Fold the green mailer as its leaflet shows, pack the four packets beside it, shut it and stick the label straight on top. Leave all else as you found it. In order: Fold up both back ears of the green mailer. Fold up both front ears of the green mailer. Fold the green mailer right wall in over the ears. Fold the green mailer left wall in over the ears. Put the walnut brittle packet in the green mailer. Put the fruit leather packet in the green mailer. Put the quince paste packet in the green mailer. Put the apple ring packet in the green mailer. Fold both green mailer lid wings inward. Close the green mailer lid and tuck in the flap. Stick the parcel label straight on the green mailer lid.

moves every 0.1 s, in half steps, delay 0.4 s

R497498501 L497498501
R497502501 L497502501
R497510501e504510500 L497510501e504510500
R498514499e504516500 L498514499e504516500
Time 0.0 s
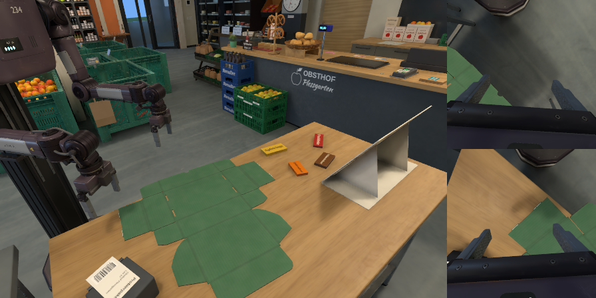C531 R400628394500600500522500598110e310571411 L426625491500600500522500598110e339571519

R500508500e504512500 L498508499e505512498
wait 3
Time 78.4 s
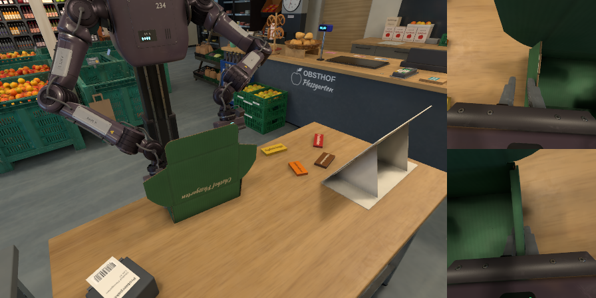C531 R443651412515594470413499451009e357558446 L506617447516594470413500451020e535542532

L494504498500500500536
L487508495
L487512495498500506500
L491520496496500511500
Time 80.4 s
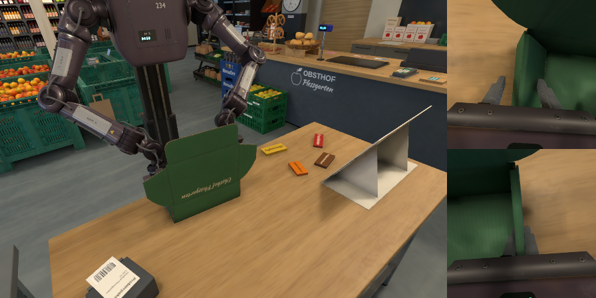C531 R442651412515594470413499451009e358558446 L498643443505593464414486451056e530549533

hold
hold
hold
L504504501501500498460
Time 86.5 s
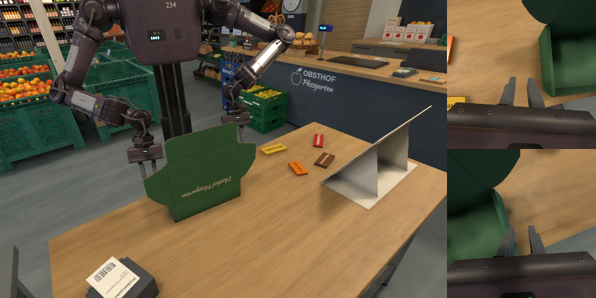C531 R431624414506594466404496474024e353559469 L511620462510593464404499470019e563530534

hold
hold
hold
hold
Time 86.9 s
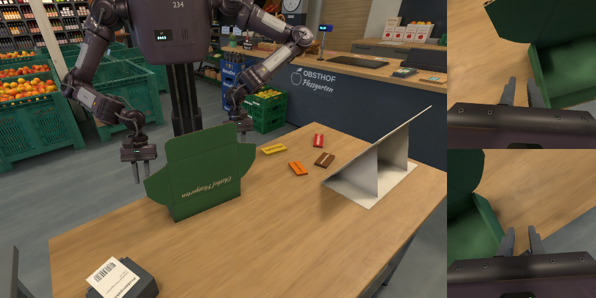C531 R424624414500594466401496489024e355558481 L511620450505593463401499485019e573530513

hold
hold
hold
hold
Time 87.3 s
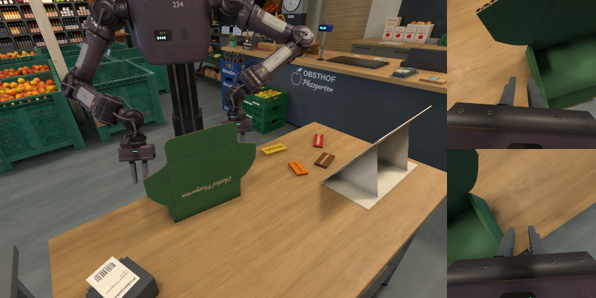C531 R423624415500594466401497490024e355558481 L510620449505593463401500486019e573530512

hold
R465486473499478497500 L534502511501478503540
R435474446498456495500 L571508522502454505540
R425478445496450494500 L581508524502446507540
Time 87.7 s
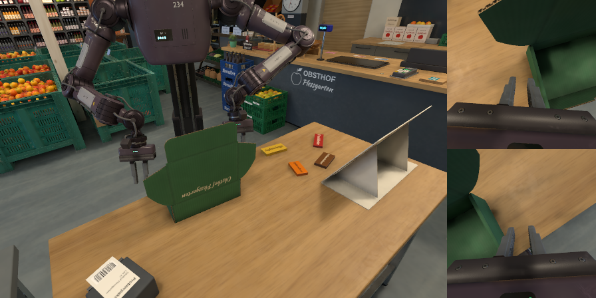C531 R423624414500594466401496489024e355559481 L510620449505593463401499486019e573530512

R435490457496452494500 L578508525502446507540
R460496476498470495500 L580508525502446507540
R488498493499490497500 L582508526502446505540
L582508526502448505526
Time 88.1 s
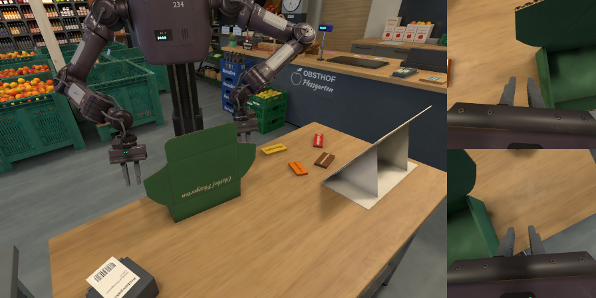C531 R416621408507594466404498473024e348552479 L518621451509593465405498469019e575527515

L582510526502448507500
L580510527502446507500
L578508527502446507500
L576506526502448507500
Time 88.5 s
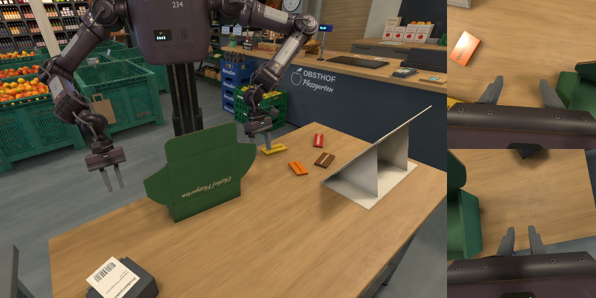C531 R407620402518593467412500452024e341545479 L536623456517594472426494433071e577520520

L578506527504448506500
L577508524504446506500
L576508526502446507500
L576508526502448507500
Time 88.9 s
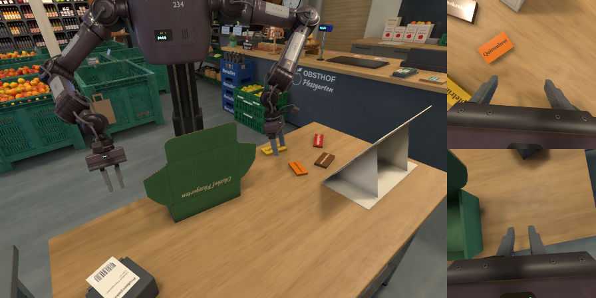C531 R408620402518593467412500452024e341545479 L554625461521596481459491409083e579514523

L576506526502448505500
L576506526502448505500
L576508526502448507500
L574508525502446507500
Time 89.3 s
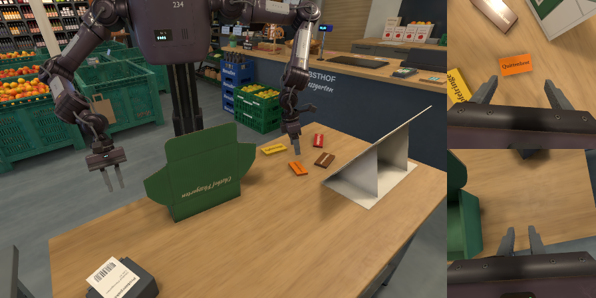C531 R408620402518593467412500452024e341545479 L571627466522597493500492400083e580510524

L571506526502446507500
L572506524502448505500
L568506523502452505500
L540502514500470504500
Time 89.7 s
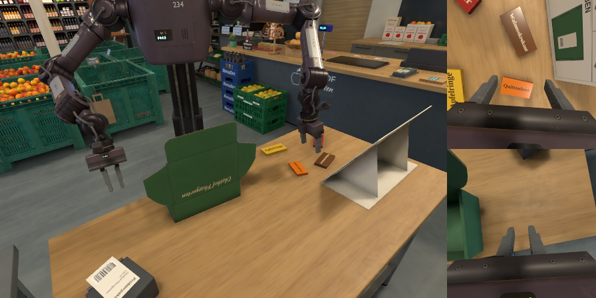C531 R408620402518593467412500452024e341545479 L589629471518598502540495408083e580509525

L510498506
L499496502501500498500
hold
hold
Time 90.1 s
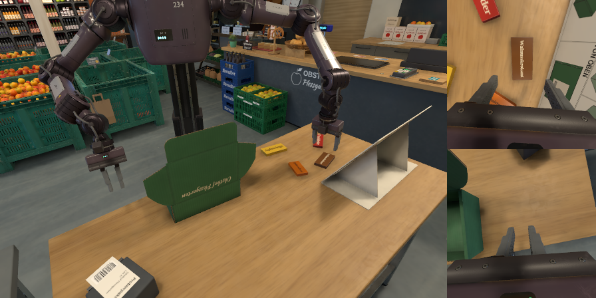C531 R408620402518593467412500452024e341545479 L605631476510599510573499431083e579513523

hold
hold
hold
R498498499
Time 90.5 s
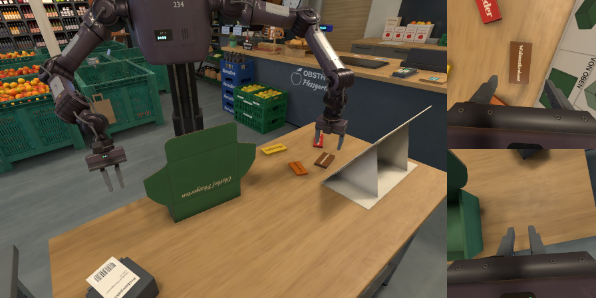C531 R408620402518593467412500452024e341545479 L607631477509599510576500435083e579514522

hold
hold
hold
L501522509500498500500
L504546517
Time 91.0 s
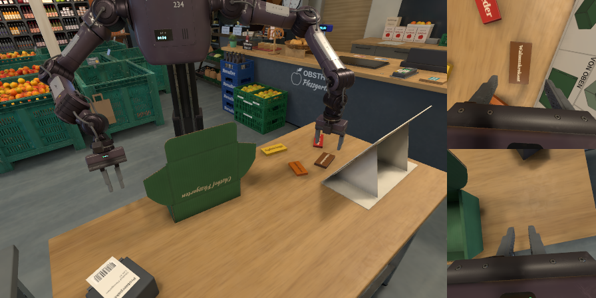C531 R408620402518593467412500452024e341545479 L607631477509599510576500434083e579514522

L503556519500498500500
L505556515
L504556512
L503552510
L502540507
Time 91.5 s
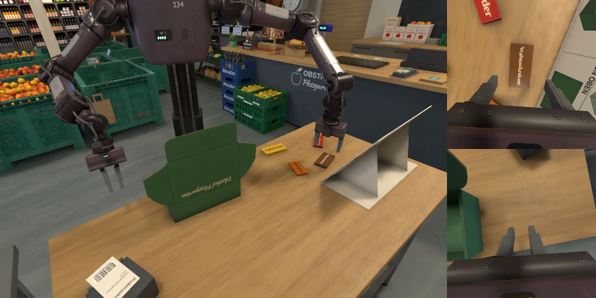C531 R408620402518593467412500452024e341545479 L607637478509599511576500435083e578518521

L500528504
L499512504
L497502501
hold
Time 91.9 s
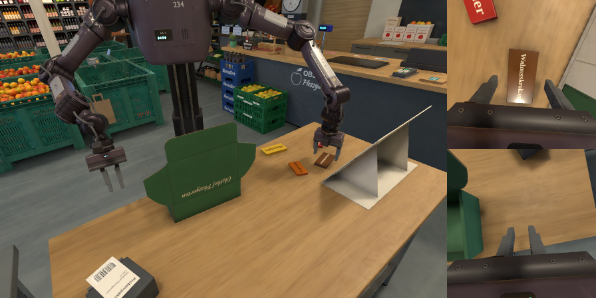C531 R408620402518593467412500452024e341545479 L609650481509599511577500436083e575527518

hold
L499496502500500500460
L499496502500500500460
L497498501500500500460
hold
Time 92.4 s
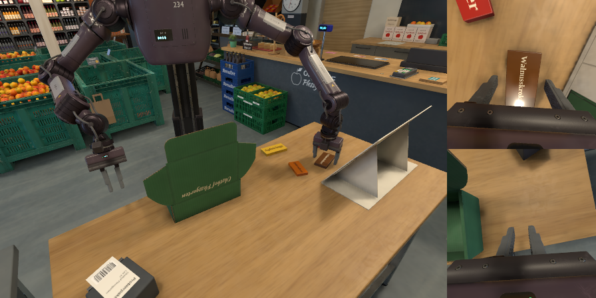C531 R408620402518593467412500452024e341545479 L609654481509599511577500436083e573531517

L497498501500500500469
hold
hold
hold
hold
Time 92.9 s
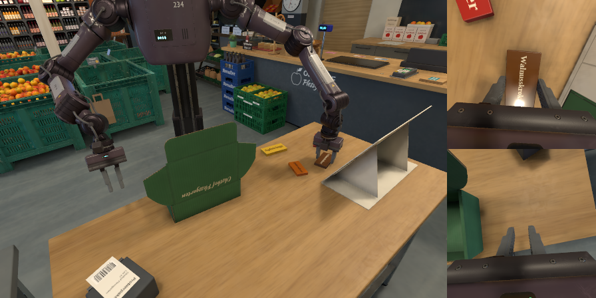C531 R408620402518593467412500452024e341545479 L609654481509599511577500436054e573531516

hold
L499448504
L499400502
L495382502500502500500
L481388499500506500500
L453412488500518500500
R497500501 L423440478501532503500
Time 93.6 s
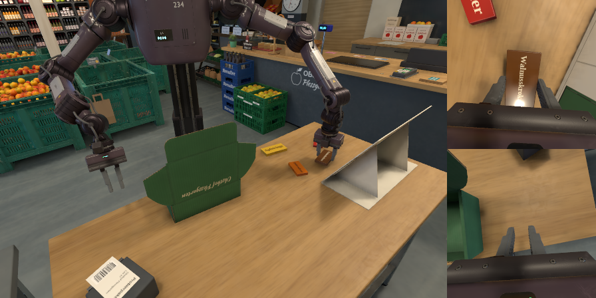C531 R408620402518593467412500452024e341545479 L610646481509599511577500436054e575527518

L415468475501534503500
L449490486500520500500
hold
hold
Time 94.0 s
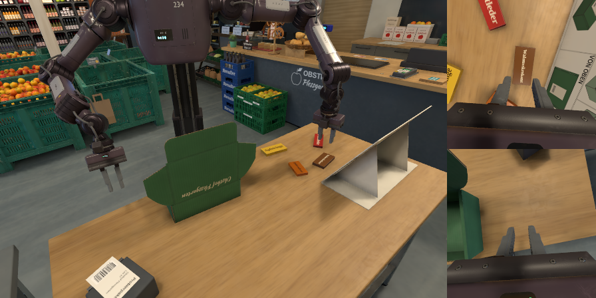C531 R408620402518593467412500452024e341545479 L602625479510599510569500428038e580508525

L525518508500492500540
L547538512500486500540
L552548514500486500540
L547552512500486500540
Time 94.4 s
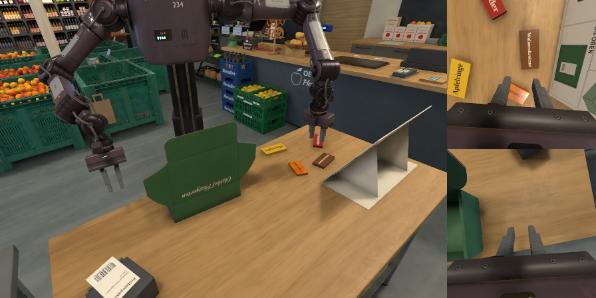C531 R408620402518593467412500452024e341545479 L593623476511599508560500420038e580504526

L532560511498490499540
L515568510498496499536
L508572512
L505568509
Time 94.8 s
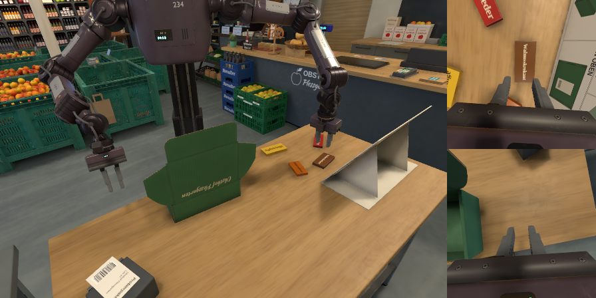C531 R408620402518593467412500452024e341545479 L603632479510599510567500426040e579511524

L502550505
L500530504
L501512503
hold
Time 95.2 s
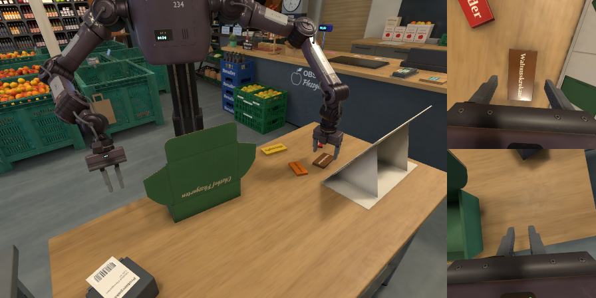C531 R408620402518593467412500452024e341545479 L608648480509599510569500428083e576524521

hold
hold
hold
hold
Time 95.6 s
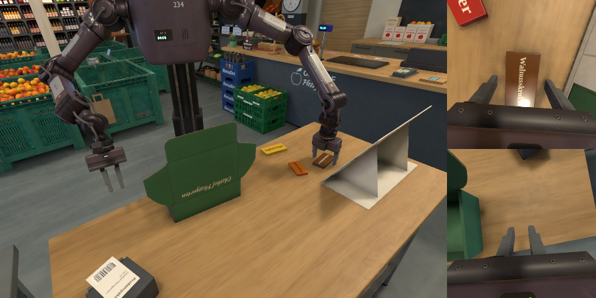C531 R408620402518593467412500452024e341545479 L608654481510599509569500428083e573530518

L497498501500500500460
L497498501500500500460
L497498501500500500460
hold
L497498503500500500463
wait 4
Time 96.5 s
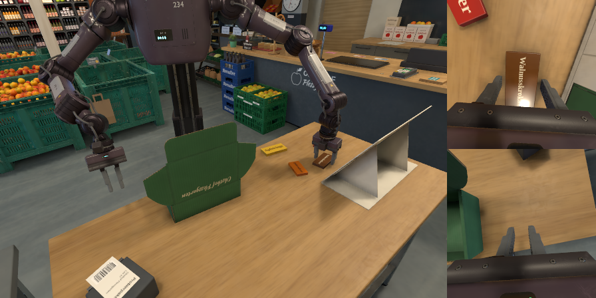C531 R408620402518593467412500452024e341545479 L608654481510599510569500428061e573531518

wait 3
L499446502
L497394501
L494374500500504500500
L475382497500510500500
L441412485500522500500
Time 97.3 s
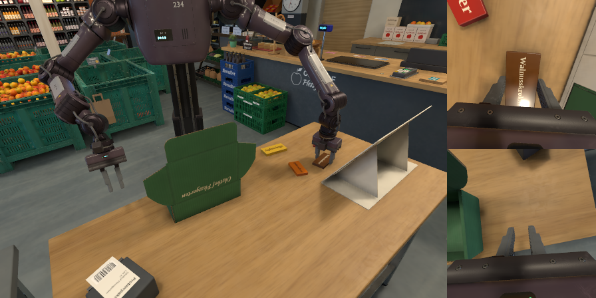C531 R408620402518593467412500452024e341545479 L608653481509599510569500428054e573530518

L408446472500536500500
L390476467500544500500
L387492466500546500500
L383500464500546500500
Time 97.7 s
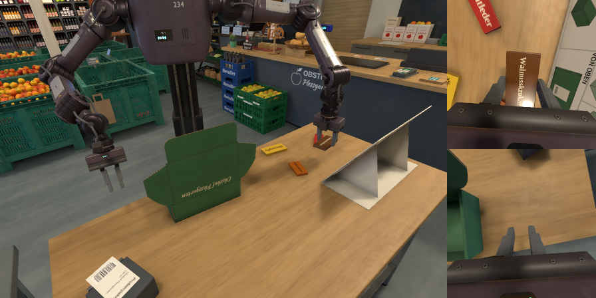C531 R408620402518593467412500452024e341545479 L605628480511599509565499424054e580510525

L383498464500546500500
L382498466500546500500
L382500466500548500500
L383500464500548500500
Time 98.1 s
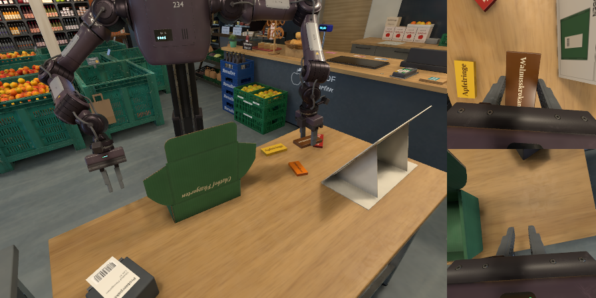C531 R407620402518593467412500452024e341545479 L580623472513599505536500407054e580505526

L383500464500546500500e479570455
L383500464500546500500
L383500464500546500500
L382500466500546500500
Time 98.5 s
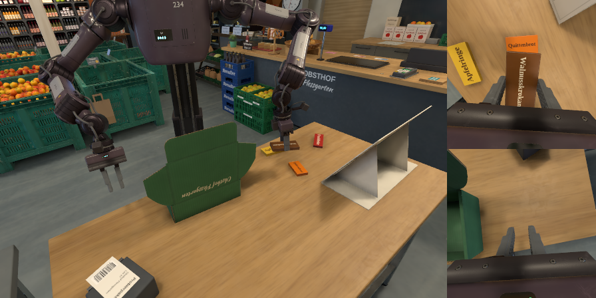C531 R408620402518593467412500452024e341545479 L554623465514599500500500400054e578516522

L381500468500546500500e456546416
L382500466500546500500e456518394
L383498464500546500500e450506388
L384498467502546501500e441494384
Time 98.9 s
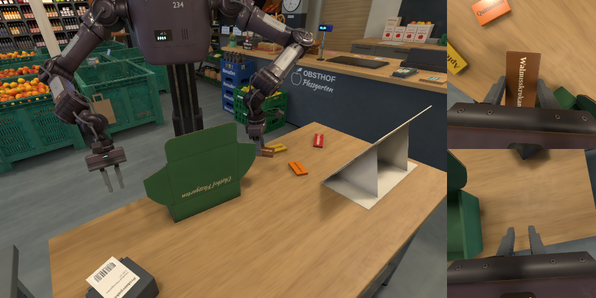C531 R407620402518593467412500452024e341545479 L528624457513599495465500406054e572532512

L384498467499546502500e432480385
L384500467499546502500e420468387
L391500470500544500500e415464400
L434498482500528500500e444474441
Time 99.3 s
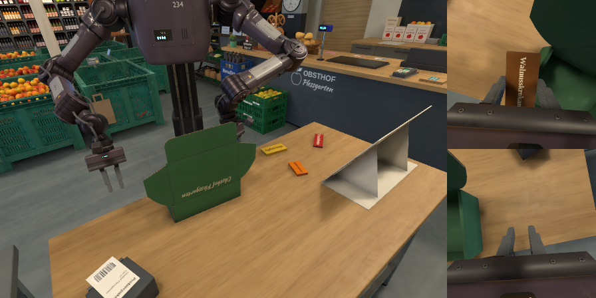C531 R407620402518593467412500452024e341545479 L502624449511599491434500425054e561539490

hold
L502498505
hold
hold
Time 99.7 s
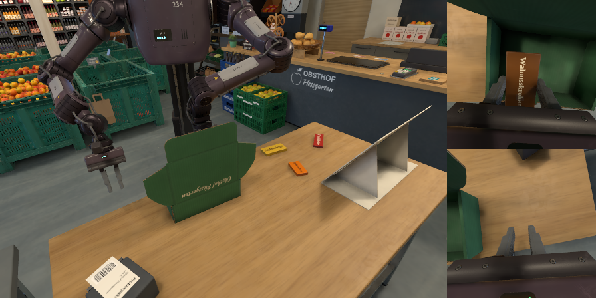C531 R407620402518593467412500452024e341545479 L478624441507599488413500451054e544533466

hold
hold
L502498501
hold
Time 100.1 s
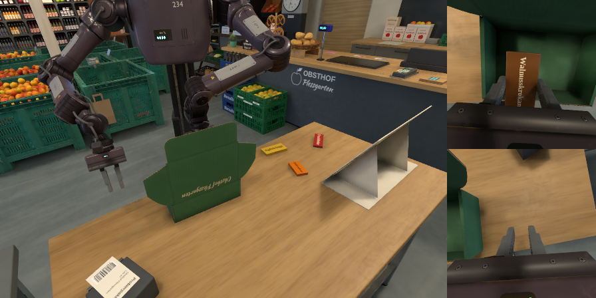C531 R408620402518593467412500452024e341545479 L477624442507599488412500452054e542532464

hold
hold
hold
L508528484
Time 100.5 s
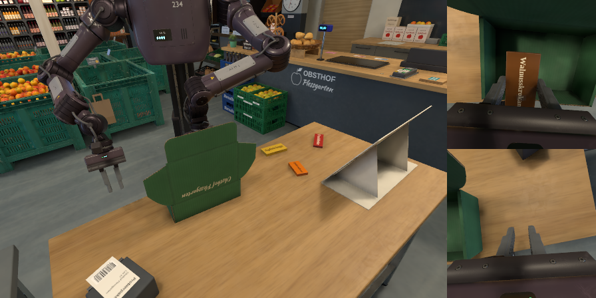C531 R407621402518593467412500452024e341545479 L477624441507599488412500452054e542532464

L514558469500498500500
L513574477
L508578490
L504578500
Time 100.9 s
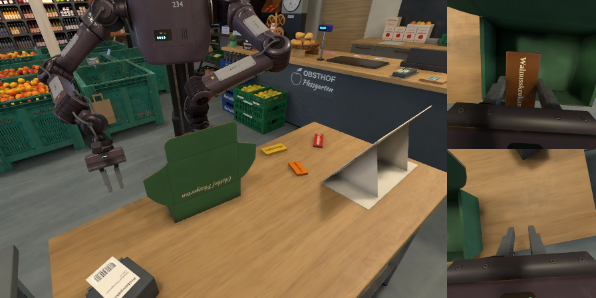C531 R407620402518593467412500452024e341545479 L477625441506599488412500452054e542532464

L501574503
L499556502
L501534503
L501514503
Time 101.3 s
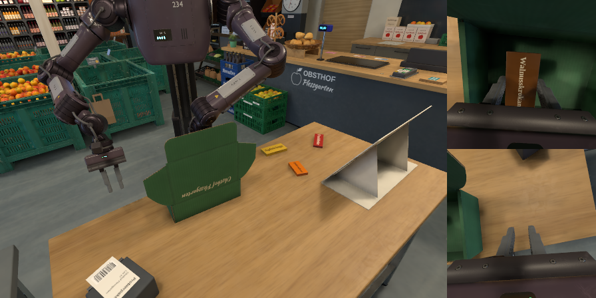C531 R407621402518593467412500452024e341545479 L480642436507599488413500451054e539537465

hold
hold
hold
hold
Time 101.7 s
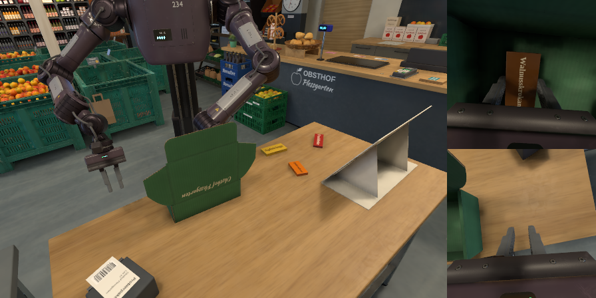C531 R407620402518593467412500452024e341545479 L480653436507599488413500451054e535542467

hold
L504498501
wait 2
L501498503
hold
L501498503500500500520
hold
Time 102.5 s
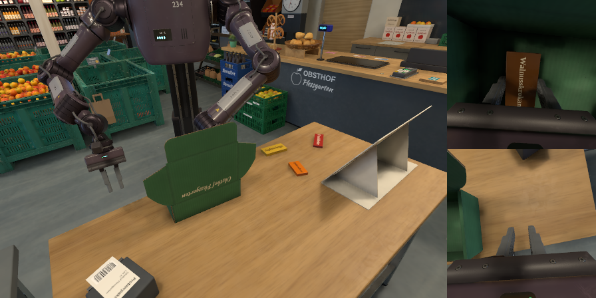C531 R407620402518593467412500452024e341545479 L480653436507599488413500451054e535542467

hold
hold
hold
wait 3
R504498545500514500500 L501454503
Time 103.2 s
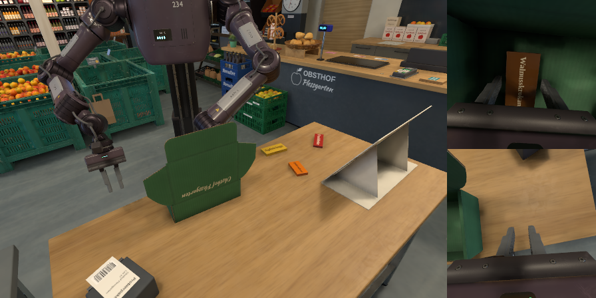C531 R407620402518593467412500452024e341545479 L480653436507599488413500451074e535542467

R507498587500528500500 L500408504e529462488
R506496604500532500500 L498392510e527458485
R506496604500532500500 L502396516498502499500
R507498602499532502500 L529414524493512497500
R506500593499528502500 L561438531487522495500
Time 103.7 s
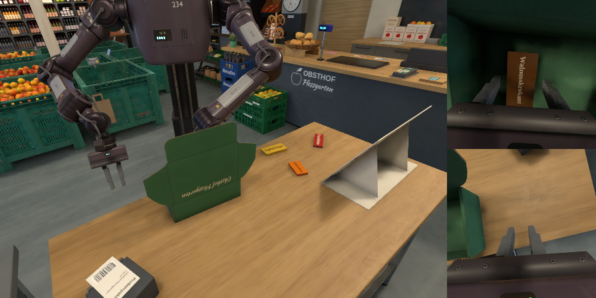C531 R408621408516593466409501459024e340545481 L480646436507599488413500451074e536541467

R506500556500518500500 L587464535483530493500
R505498519 L598480535480534492500
L597486536480534492500
R500500500 L590486534481532494500
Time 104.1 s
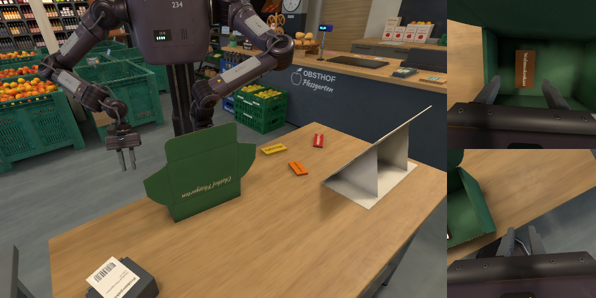C531 R409620431507593463402500482024e334543491 L484626440507598483410499457074e545532466

L556490522486520497500
L519494507e515482523
hold
hold
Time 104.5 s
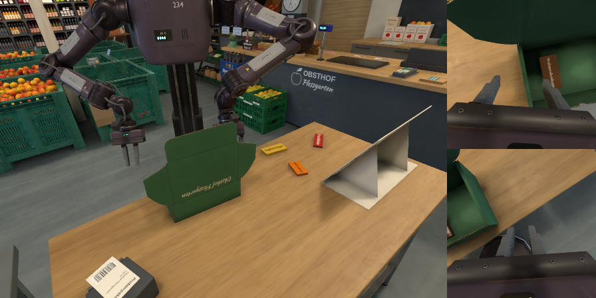C531 R410620435505593463401500487024e333542494 L504621447506594467402499481074e566522483

L499500502
R500498504
B499502502
B498509509
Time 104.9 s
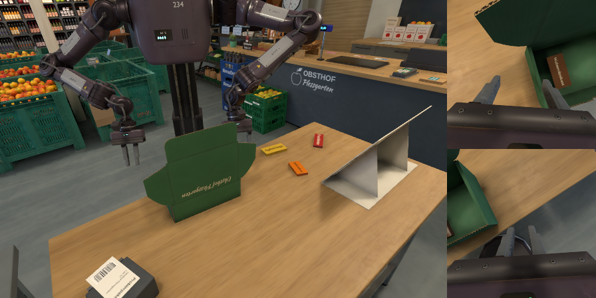C531 R409620435505593463401500487024e333542494 L509620448505593463401500487074e573516492

B495519519
B491530529
B488539539
B486546547
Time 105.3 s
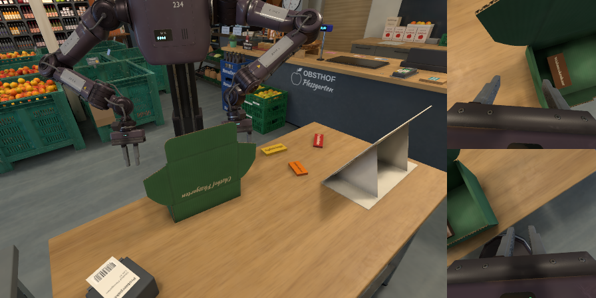C531 R410620435505593463401500486024e333542494 L510620449505593463401500486074e573516493

B483552553
B481556556
B481558559
B481558560
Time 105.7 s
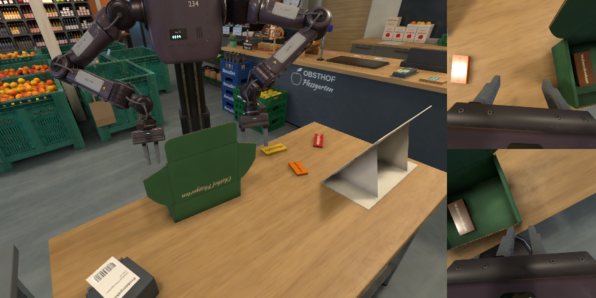C531 R434620438509593464403500477024e349542490 L532620462509593464403500476074e588516509

B481557558
B483553554
B485548548
B487541541
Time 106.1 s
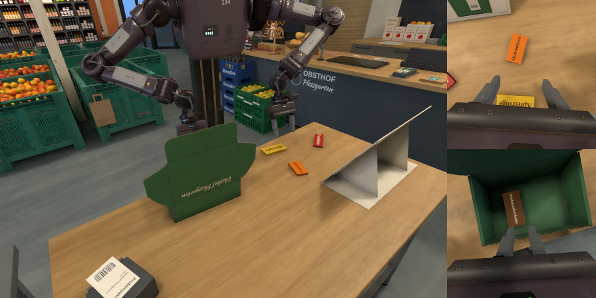C531 R474620450515593466408500460024e380541485 L566620491515593466409500459074e612516545

B490532533
B493522524
B496512513
hold
